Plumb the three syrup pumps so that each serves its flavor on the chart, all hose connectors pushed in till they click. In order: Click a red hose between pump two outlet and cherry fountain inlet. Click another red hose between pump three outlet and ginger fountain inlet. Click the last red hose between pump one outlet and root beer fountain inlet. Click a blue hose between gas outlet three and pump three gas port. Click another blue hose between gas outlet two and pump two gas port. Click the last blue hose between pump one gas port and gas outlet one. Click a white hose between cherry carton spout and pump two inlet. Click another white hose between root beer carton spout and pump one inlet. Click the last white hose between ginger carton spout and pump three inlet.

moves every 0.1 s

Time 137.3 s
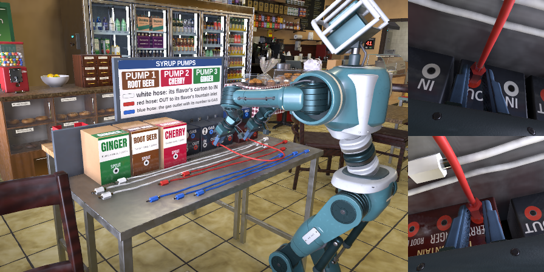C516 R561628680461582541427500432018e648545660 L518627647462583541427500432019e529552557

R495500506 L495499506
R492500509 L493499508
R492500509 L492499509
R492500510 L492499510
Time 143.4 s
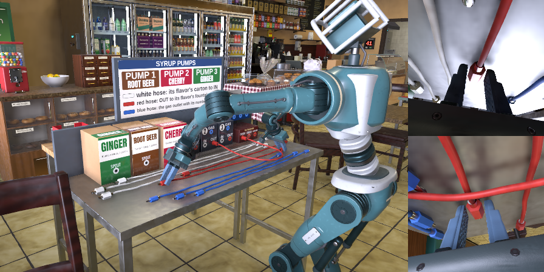C516 R607633650545582536438500578024e641549657 L464633535455582464562500421025e514548497

hold
R500500501
hold
R500499500 L500499500
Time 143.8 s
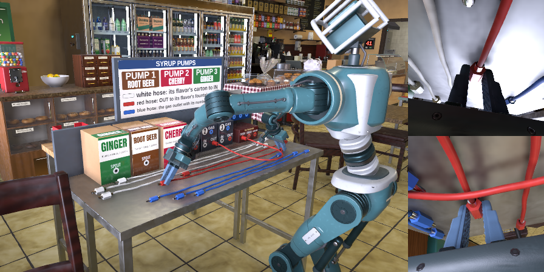C516 R607633651545582535438500579018e641549657 L464633535455582464562500421019e514548497

R500492499 L500492500
R499483499 L501482501
R497469499500499500500 L503468502e501486491
R496456498500498500500e502487502 L503456503500501501500e502482488
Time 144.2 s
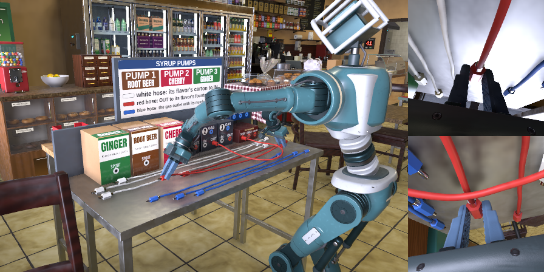C516 R606626650545582536438500578018e642544658 L464626536455582465562500421019e514545494

R494449497500498500500e505470501 L504449504500502500500e501489492
R494448498500498501500e502462498 L504448505499502500500e504485488
R492447498500496501500e501456494 L505447506500504500500e503483491
R492449499500495500500 L507449509500505500500
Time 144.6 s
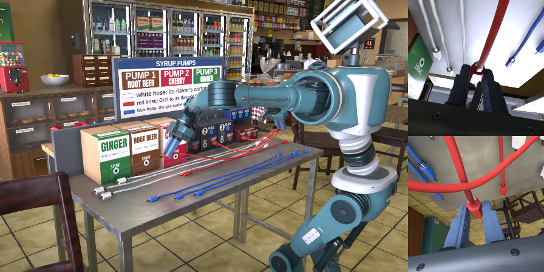C516 R604606649543582537435499576018e644529657 L466606538454582466559500420019e516538488

R492454501500491501500 L514454518499508500500
R493462504500488502500 L521462527499511500500
R494472507501485502500 L527471534500514500500
R495480509501483503500 L530480537500515500500
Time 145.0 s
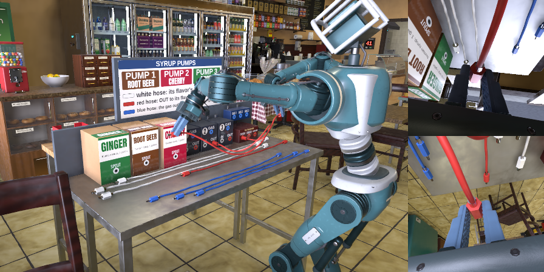C516 R601587650535583543425498566018e648519656 L473588547449582473548500412019e516533490

R495487510500482503500 L532487540500516500500
R496491511500482503500 L533492541500517500500e497490523
R497495510500482503500 L534495541500517500500e498489525
R497497510500482503500 L534497540500516500500
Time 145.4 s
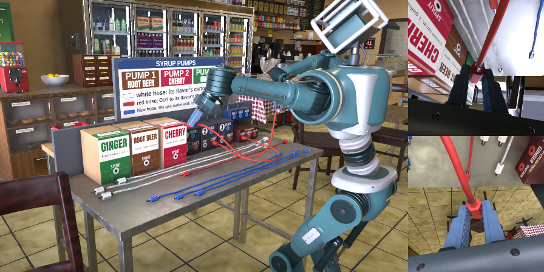C516 R599582655516584551409493540018e656517658 L489582567444582488521500402019e514529500

R497498510501482503500 L535499541500516499500
R496498510501483504500 L536499542500517499500
R496498509500483503500 L536499542500517500500
R496498509500482503500 L535498542500516500500
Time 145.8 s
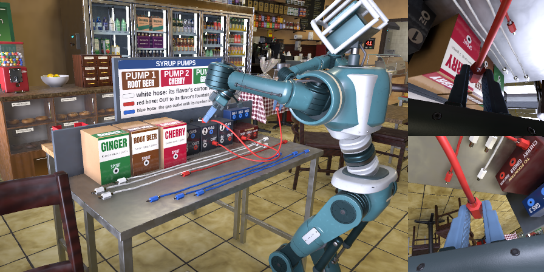C516 R597581659498584554402489514018e665518660 L504581585442582502497500400019e514527513

R495499509500482503500 L535499543500516499500e505493535
R495499508500483503500 L535499543500516499500e507493535
R494499507500483503500 L535499542501516500500e509495535
R494499507500484503500 L536500541500515500500
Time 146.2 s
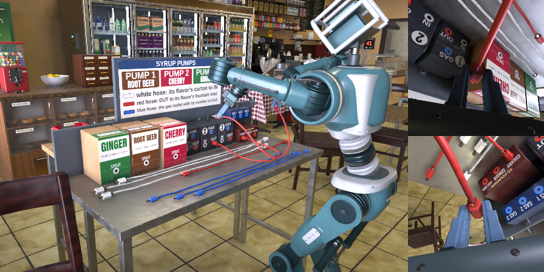C516 R595581663480584551402484488018e674520661 L519581604445582515473500404019e517524529

R494499507500484503500 L536500542500515500500
R493500507501484503500 L536500542500515500500
R492502507501484503500 L535502543501515499500
R491506508500484503500 L533506543501514499500
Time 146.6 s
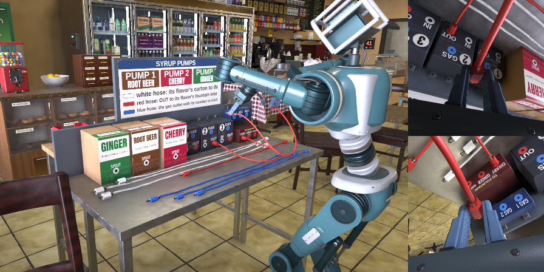C516 R591581666465582545409481464018e682523662 L535581623450582527452500412019e523524545

R490514510500486502500 L529514543500514500500
R489521511500487502500 L526521543500513500500
R488529513500488502500 L521528541501511500500
R487535513500489502500 L516534538501510499500
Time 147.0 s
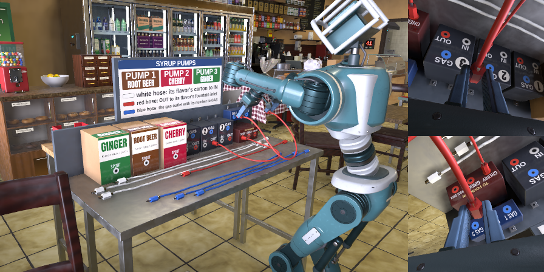C516 R587588670455581537417478448018e685529663 L545588639455582535438499421019e532530559

R486539514500491502500 L510539535500508499500
R486542514500493501500e485516503 L506542532501506500500
R486545514500495501500 L503545529501505500500
R486547514500496501500 L499546526501504500500
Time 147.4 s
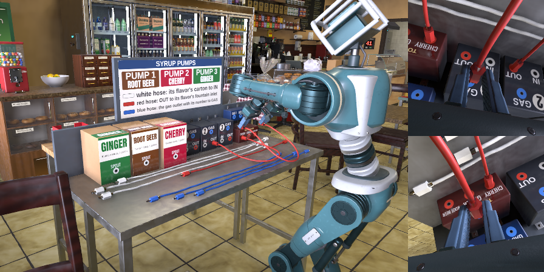C516 R581608677449580531425476438018e679537664 L549608655460583540429500430019e539542569

R487547514500497501500 L496545524501503500500
R489544513500498501500 L496544521500502500500
R491534510 L496534515500502500500
R494522506500499500500 L496522508
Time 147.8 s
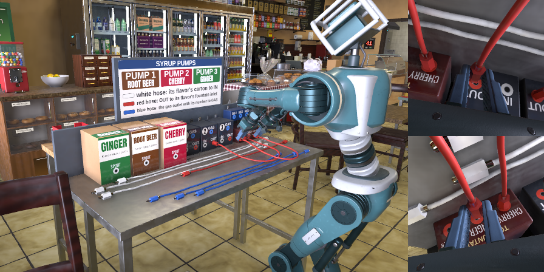C516 R576625682447580529428476435018e672547665 L549624664462583541427500432019e548555574

R497510503 L496510503
hold
hold
hold
hold
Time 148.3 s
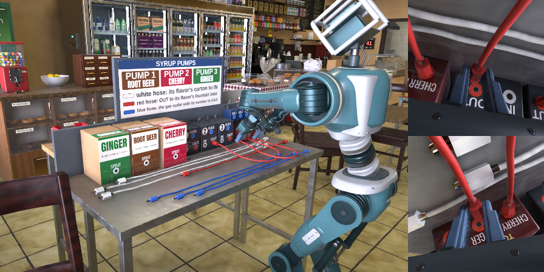C516 R575629683447580529429476434018e670548665 L548628665462582542426500433019e549556575

hold
L500500500
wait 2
R499499504 L495499501
R498498508 L490497502
R497498509500499500500 L488497503
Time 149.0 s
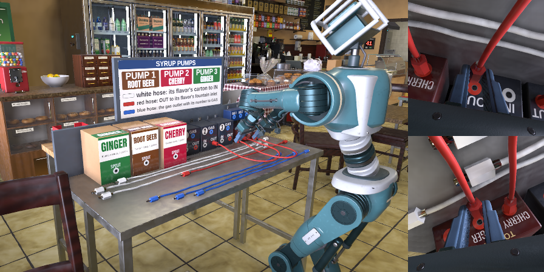C516 R575628685447580529429476434018e670548665 L546628665462582542426500433019e549556575

R496498508 L489497504
R495498506 L493499505
R495499505e492495499 L495500506
R494500506e492496499 L495500507
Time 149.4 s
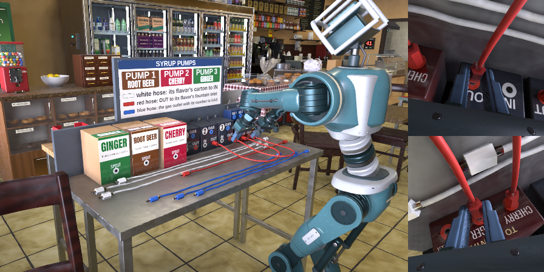C516 R573628688446580528429476434018e667547664 L542627668462583542426500433019e550556575

R494500507 L494500506
R496501505 L495500505
hold
hold
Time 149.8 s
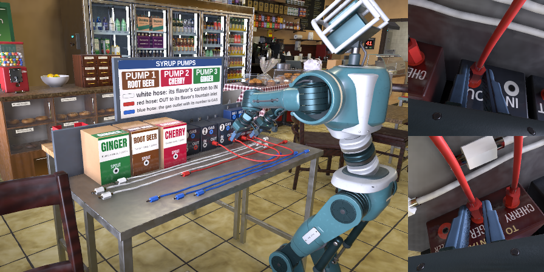C516 R572628689446580528429476434018e665547664 L541627669462583541426500433019e552557576

hold
R495500506 L495500506
R492500510 L492500509
R491500510 L493500509
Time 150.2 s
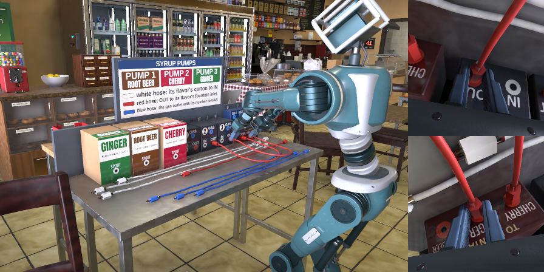C516 R570628690447580528429476434018e664547664 L540627670462583541426500432019e554558577

R491500510 L492500510
L492500509
L495500506
R497500504 L497499504502501501500
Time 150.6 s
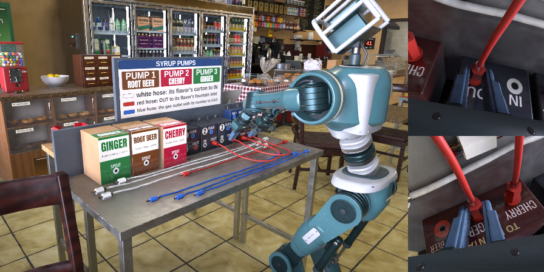C516 R570628691447580527429476434018e663547664 L539627671462583540426499432019e556558578

R499500501 L499499501
R501500500 L501499500
R502500498 L502499498
hold
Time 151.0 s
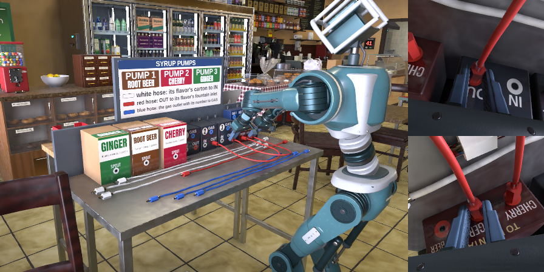C516 R570628691446579528429476434018e664547664 L539627670462582542426500433019e553558577

hold
R502500499500500500512 L502499498500500500512
hold
hold
